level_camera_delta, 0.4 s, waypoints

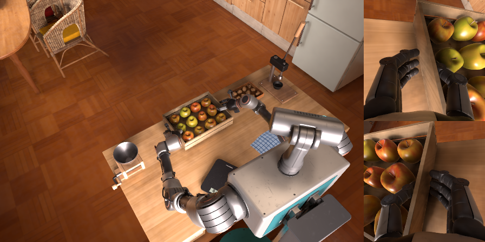R 171 1410 1179, -66 64 40, 66 23 71, 22, tips 0 -20 145, 23 19 147, 0 19 147, -23 19 147. L -134 1411 987, -8 64 76, 93 -23 29, 21, tips 0 20 145, 23 -19 147, 0 -19 147, -23 -19 147. Base. Camera 1452, -5 80 60, 100 6 0

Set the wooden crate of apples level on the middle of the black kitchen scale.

R500500500500500500490t500505500i500494500m500494500r500494500 L500499500500500500490t500495500i500505500m500505500r500505500 B500500500
